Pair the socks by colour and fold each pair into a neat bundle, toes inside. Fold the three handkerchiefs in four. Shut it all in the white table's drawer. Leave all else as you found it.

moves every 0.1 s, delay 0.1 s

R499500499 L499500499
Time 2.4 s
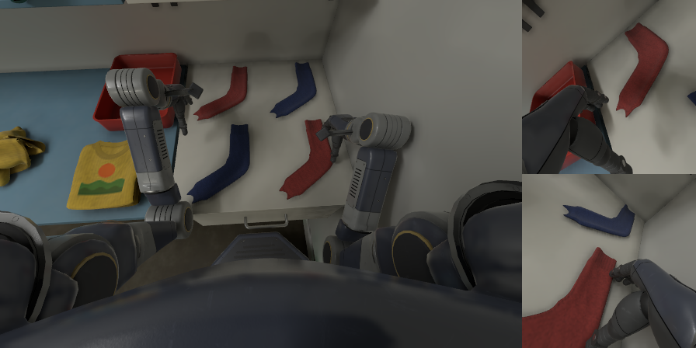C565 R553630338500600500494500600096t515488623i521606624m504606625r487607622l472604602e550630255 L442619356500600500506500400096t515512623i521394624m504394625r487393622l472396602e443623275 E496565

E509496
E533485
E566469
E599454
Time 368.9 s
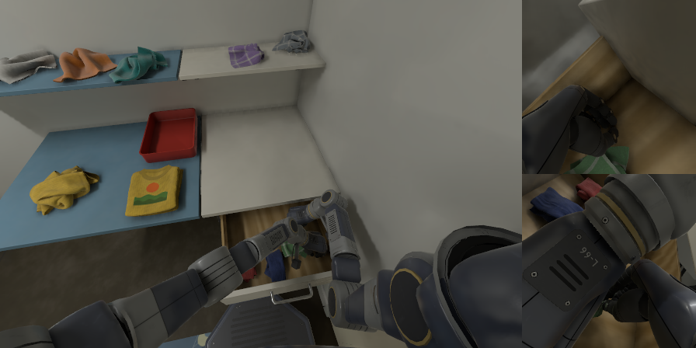C552 R538702335506599514401507491000t511544624i521552626m501552626r488547621l472549609e551635259 L555709308508600496400509502007t516462623i521441625m504439625r488440622l472438609e476618271 E490552

hold
L498499499
L498500498
L499499498
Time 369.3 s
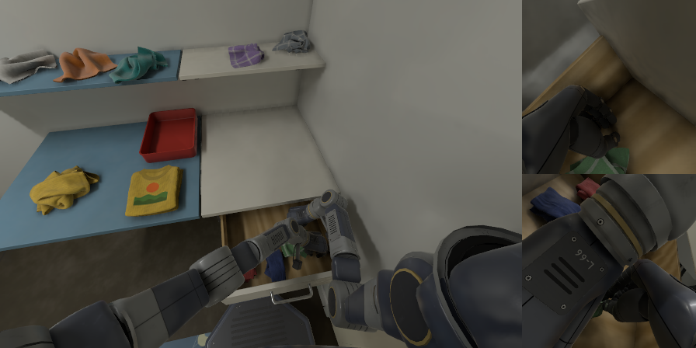C552 R538702335506599514401507491000t511544624i521552626m501552626r488547621l472549609e551635259 L555710309508600497400508502013t515467624i521439625m504439625r488438622l472436609e477618271 E490552

hold
hold
L498497498t500505501i500495501m500496500r500495500l500495500
L497495498500500499500t500515500i500487500m500487500r500487500l500487500
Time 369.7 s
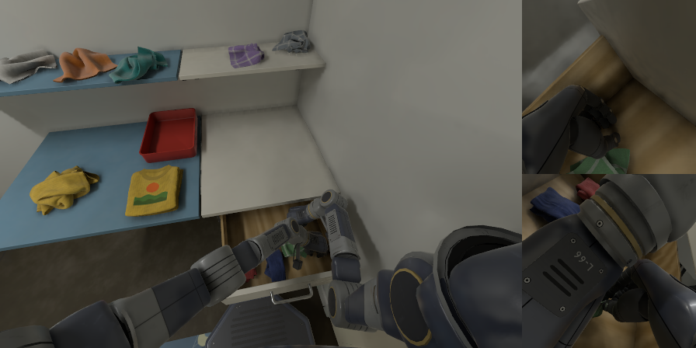C552 R538702335506599514401507491000t511544624i521552626m501552626r488547621l472549609e551635259 L555710309508600497400508502014t515468624i521439625m504439625r488438622l472436609e478617271 E490552

L497494498t500515500i500486500m500486500r500486500l500486500
L497494498500499499500
L497495498t500504500
L496496498500500499500
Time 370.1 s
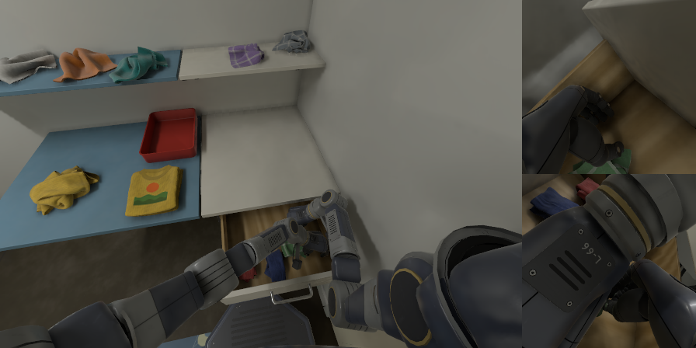C552 R538702335506599514401507491000t511544624i521552626m501552626r488547621l472549609e551635259 L555708309510599497400510501043t515482624i521425625m504425626r488424622l472422610e474620270 E490552

L496497498
L495498499
L493499499
L493500499
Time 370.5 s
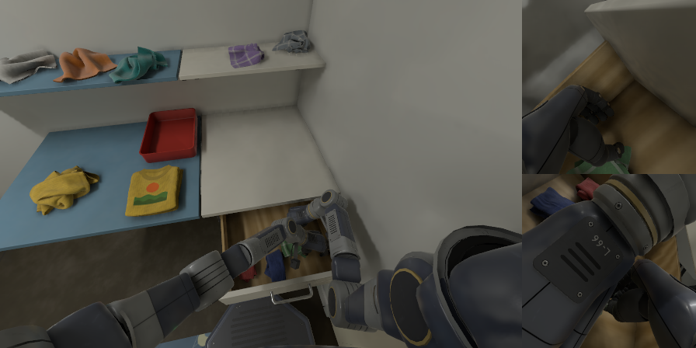C552 R538702335506599514401507491000t511544624i521552626m501552626r488547621l472549609e551635259 L554707309510599496401510501044t515483624i521424625m504424626r488423622l472422609e471621270 E490552

L494500499
L496500499
L497502498
L498503498
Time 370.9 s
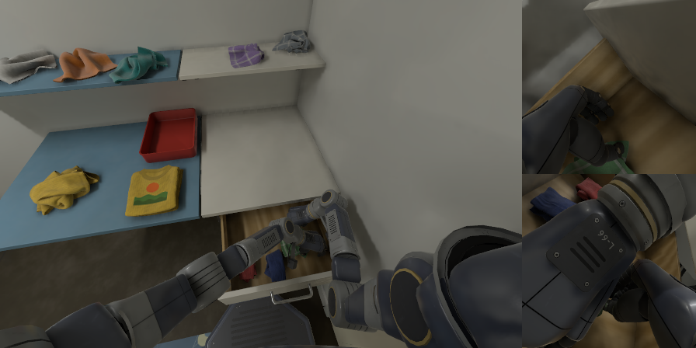C552 R538702335506599514401507491000t511544624i521552626m501552626r488547621l472549609e551635259 L552708309510599496401510501044t515483624i521424625m504424626r488423622l472422609e469622269 E490552

L498503499
L498502499
hold
L499500498
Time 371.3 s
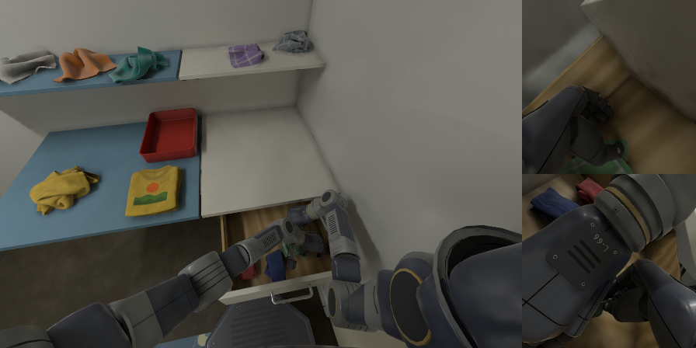C552 R538702335506599514401507491000t511544624i521552626m501552626r488547621l472549609e551635259 L551709309510599496401510501044t515483624i521424625m504424626r488423622l472422609e470622269 E490552

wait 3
Lt500499500
hold
L499500498
L499501498
Lt501499500
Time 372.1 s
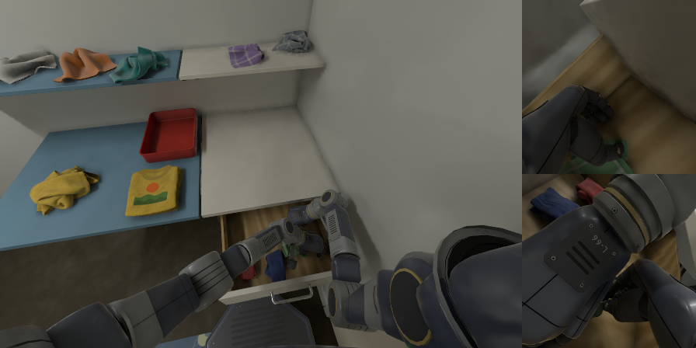C552 R538702335506599514401507491000t511544624i521552626m501552626r488547621l472549609e551635259 L552709309510599496401510501044t515483624i521424625m504424626r488423622l472422609e471622270 E490552

L498500498
hold
hold
L498501498t500499500
hold
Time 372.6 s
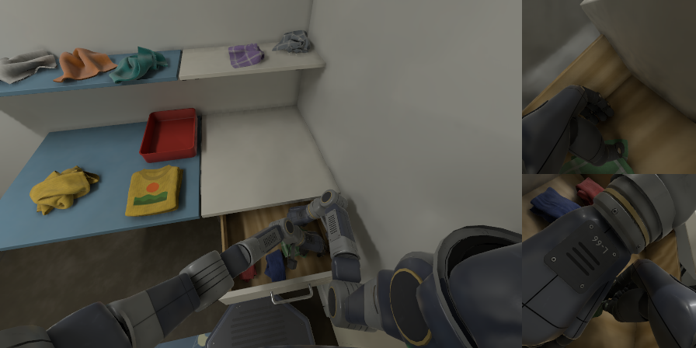C552 R538702335506599514401507491000t511544624i521552626m501552626r488547621l472549609e551635259 L552709309510599497401510501043t515483624i521424625m504424626r488423622l472422609e471621270 E490552

L498501497
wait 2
Lt500495500i500504500m500505500r500504500l500503500
L498500498t500488500i500512500m500512500r500512500l500511500
L499500498i500512500m500512500r500512500l500511500
